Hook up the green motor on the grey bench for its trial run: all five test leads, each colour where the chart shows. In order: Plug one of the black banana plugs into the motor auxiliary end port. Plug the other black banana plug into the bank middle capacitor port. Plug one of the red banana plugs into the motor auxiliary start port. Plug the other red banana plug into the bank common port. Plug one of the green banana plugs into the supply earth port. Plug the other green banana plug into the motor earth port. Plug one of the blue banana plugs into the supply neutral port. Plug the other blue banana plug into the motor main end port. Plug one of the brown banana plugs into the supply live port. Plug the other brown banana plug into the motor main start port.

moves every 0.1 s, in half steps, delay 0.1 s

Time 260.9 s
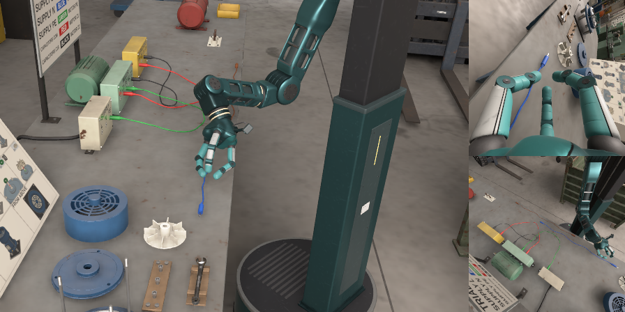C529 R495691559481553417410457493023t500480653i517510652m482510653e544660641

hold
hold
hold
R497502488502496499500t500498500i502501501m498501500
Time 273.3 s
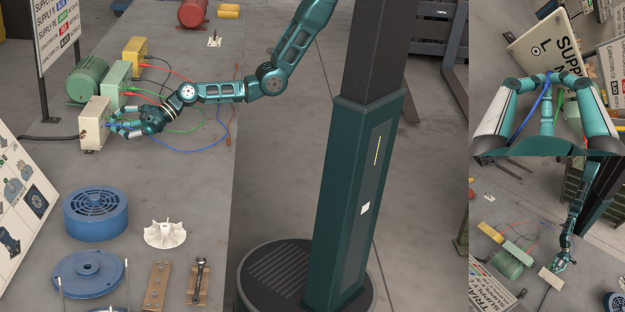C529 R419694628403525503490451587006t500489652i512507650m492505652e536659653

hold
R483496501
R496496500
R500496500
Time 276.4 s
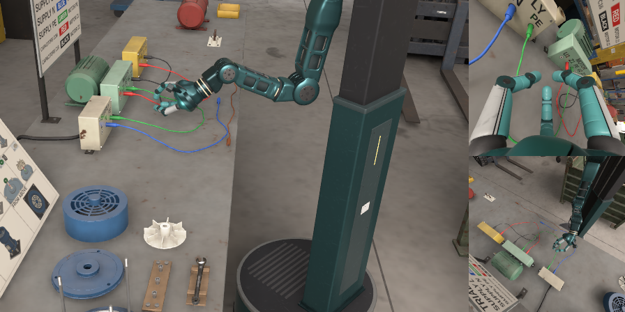C529 R453682649422545543525460588023t500480653i517510653m483510653e564667657

R557502546494532492500
R559502545495532494500
R559504545497532495500
R559504545498532496500
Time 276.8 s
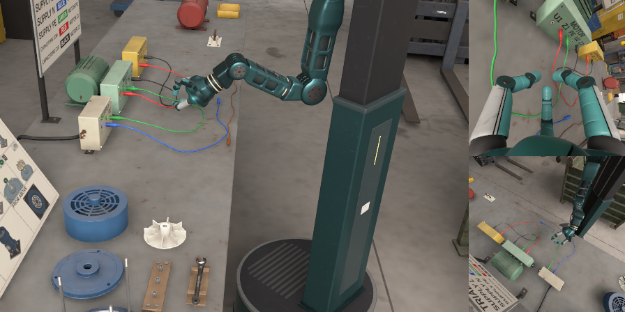C529 R468683660439553559545462581023t500480653i517510653m483510653e572668660

R557504546499532498500
R557504546502532499500
R557502546504532498500
R559504545504532498500
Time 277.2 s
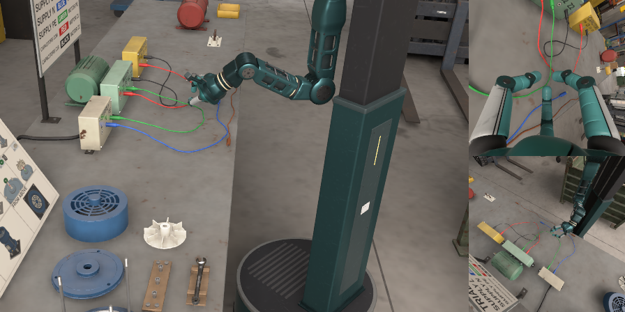C529 R482684671455554572563462568023t500480653i517510653m483510653e578668662

R557506546504532498500
R553510546504530498500
R548514546503530496500
R538522539502526495500
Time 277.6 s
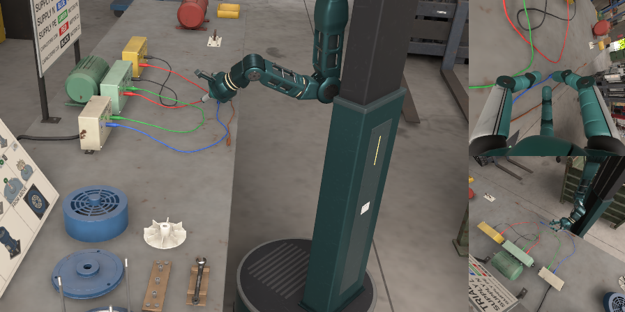C529 R495685681474552581576460551023t500480653i517510653m483510653e583667663

R526530532500522496500
R514532524499516498500
R504528518499510498500
R501518511
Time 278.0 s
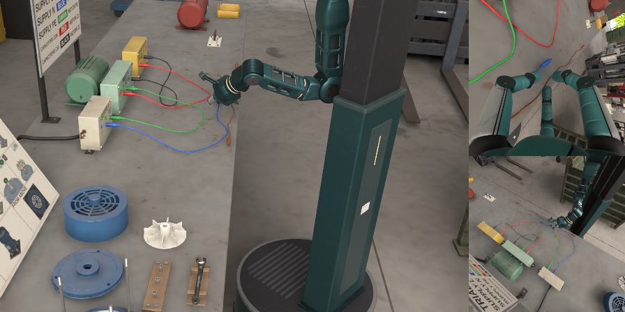C529 R500691688487553584582458540023t500480653i517510653m483510653e584667663

R499506503
hold
hold
R495502513500504500500t500498500i502501500m498501500
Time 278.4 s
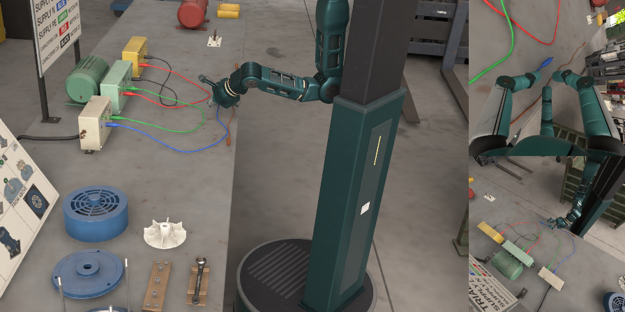C529 R500693689489553584582457538023t500480653i517510653m483510653e584667663

R493504528500508500500
R490508540500512500500t500498500i502501500
R488510545500514500500
R489512547501514502500
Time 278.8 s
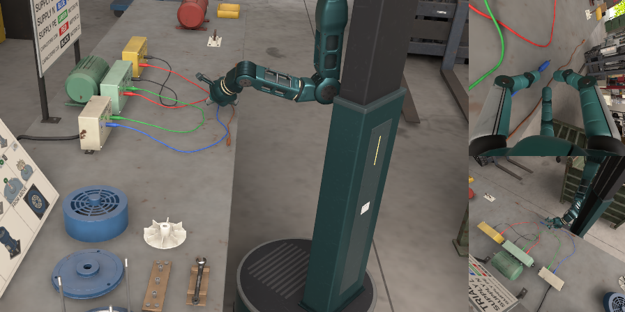C529 R498695697496553585585457531027t500478653i519511653m481511653e580667661

R490514544501514502500
R492518535
R496520524500502500500
R499520516
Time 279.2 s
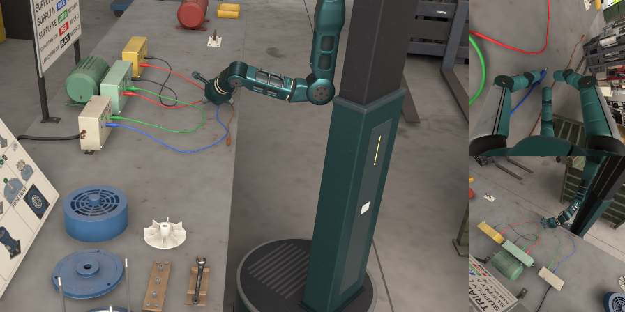C529 R497698704501553585587458525027t500478653i519511653m481511653e577668660

R500516509
R499512503
R500508500t500504500i497498500m503498500
R502506499t500505500i495497500m505497500
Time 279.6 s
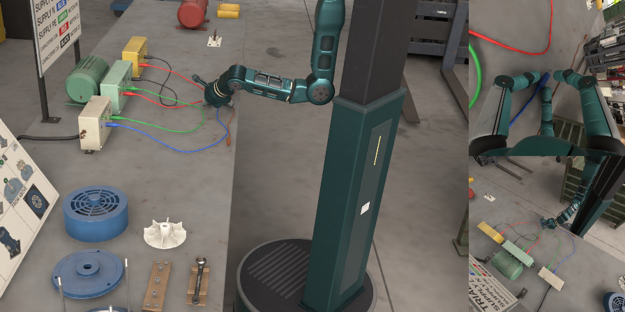C529 R496701706501553585587458525027t500479652i519511653m481511653e577668660

R502508499t500505500
R500508500t500505500i495497500m504498500
Rt500503499i495497498m503498499
Rt500506497i490495495m508495496
